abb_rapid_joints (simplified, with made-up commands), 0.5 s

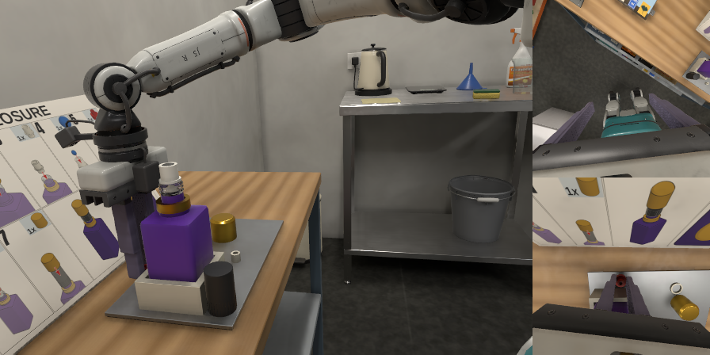R joints -50 89 32 97 -92 73 56, 352 -537 34, 0 0 -100, -76 -65 0, 23. L joints 123 15 -78 100 -54 103 -87, 305 13 383, 0 0 -100, 0 -100 0, 128. Torso joints 388. Base. Camera 407 30 326, -40 -86 -30, -90 44 -6
T_ROB_R: MoveAbsJ [-49.9,89.4,32.0,96.8,-92.4,72.5,56.0], v10, fine, tool0;
T_ROB_R: g_MoveTo 22.9;
T_ROB_L: MoveAbsJ [123.3,15.2,-77.6,99.9,-53.8,102.8,-87.3], v10, fine, tool0;
T_ROB_L: g_MoveTo 128.0;
Set_torso [388.3];
Set_base [0.0,0.0,0.0];

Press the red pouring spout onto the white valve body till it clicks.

T_ROB_R: MoveAbsJ [-46.8,87.2,34.6,98.3,-93.6,78.4,56.1], v30, fine, tool0;
T_ROB_R: g_MoveTo 7.8;
Set_base [-0.2,0.0,0.0];
